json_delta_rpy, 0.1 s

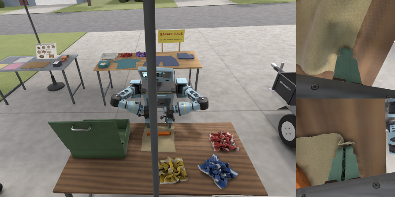R 390 -108 14, -1 0 -100, -100 -1 1, 2. L 394 107 14, 0 1 -100, -100 1 0, 0. Base. Camera 1735 7 1265, -83 -6 -56, -4 100 -5

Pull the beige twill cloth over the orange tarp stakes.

{"right": {"position": {"x": 0.8, "y": 0.1, "z": 1.0}, "grip": 0.04}, "left": {"grip": 0.01}}
